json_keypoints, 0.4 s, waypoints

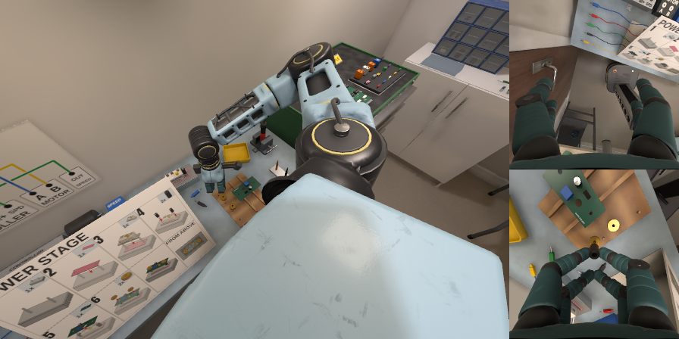R 366 -285 905, 0 0 -100, -56 83 0, 8, tips 19 -11 131, 19 13 131, -19 6 130, -19 -6 130. L 412 410 1269, 0 0 -100, 0 -100 0, 112, tips 19 66 131, 19 -66 131, -19 -66 131, -19 66 131. Base. Head -60 56. Camera 89 -61 1496, 28 -49 -83, -86 -50 0
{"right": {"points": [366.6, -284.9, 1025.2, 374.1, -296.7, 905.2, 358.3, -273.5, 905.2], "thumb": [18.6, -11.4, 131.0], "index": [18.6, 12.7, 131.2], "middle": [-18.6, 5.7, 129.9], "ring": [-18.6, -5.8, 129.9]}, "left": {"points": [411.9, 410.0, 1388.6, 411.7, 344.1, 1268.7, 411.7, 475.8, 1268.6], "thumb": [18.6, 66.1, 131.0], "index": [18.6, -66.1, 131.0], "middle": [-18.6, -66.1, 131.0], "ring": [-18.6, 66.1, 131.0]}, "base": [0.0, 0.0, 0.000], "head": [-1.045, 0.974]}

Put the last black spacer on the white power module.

{"right": {"points": [477.3, -288.9, 1044.7, 485.1, -295.0, 924.7, 469.9, -281.9, 924.7], "thumb": [18.6, -3.4, 128.0], "index": [18.6, -0.4, 126.0], "middle": [-18.6, -4.4, 124.9], "ring": [-18.6, 4.3, 124.9]}, "left": {"points": [411.8, 410.1, 1388.7, 411.6, 344.2, 1268.7, 411.5, 475.9, 1268.7]}}
